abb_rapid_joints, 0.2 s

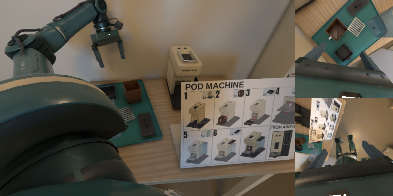R joints 152 3 -123 48 -27 115 -139, 412 -64 552, 0 0 -100, 0 -100 0, 110. L joints 53 89 -37 68 98 -109 -98, 335 617 222, 1 -26 -97, -98 -17 3, 110. Torso joints 351. Base. Head 50 41. Camera 83 65 507, 48 58 -66, 77 -64 0
T_ROB_R: MoveAbsJ [152.2,3.0,-123.3,48.1,-27.4,115.2,-139.5], vmax, fine, tool0;
T_ROB_R: g_MoveTo 110.0;
T_ROB_L: MoveAbsJ [52.8,89.4,-36.9,67.7,98.2,-109.1,-98.4], vmax, fine, tool0;
T_ROB_L: g_MoveTo 110.0;
Set_torso [351.2];
Set_base [0.0,0.0,0.0];
Set_head [50.4,41.2];

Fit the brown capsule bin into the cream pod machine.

T_ROB_R: MoveAbsJ [152.1,3.1,-123.3,48.4,-27.4,115.0,-139.4], vmax, fine, tool0;
T_ROB_L: MoveAbsJ [67.1,84.6,-51.8,67.7,94.3,-108.7,-108.7], vmax, fine, tool0;
Set_base [-0.1,-0.2,0.0];
